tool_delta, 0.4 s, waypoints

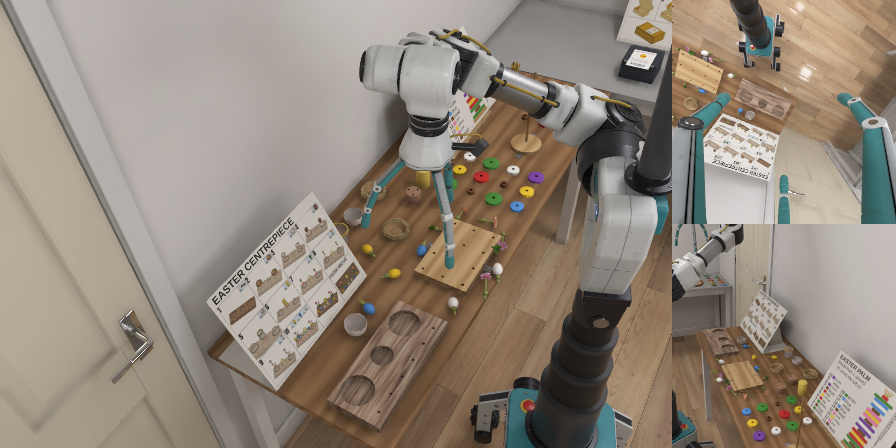R 68 801 781, -6 100 -6, -61 -9 -79, 175, tips 0 -96 200, 83 48 200, -83 48 200. Base. Camera 1388, -7 70 71, 100 10 0

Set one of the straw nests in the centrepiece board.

R366444528495499554500 B500500500
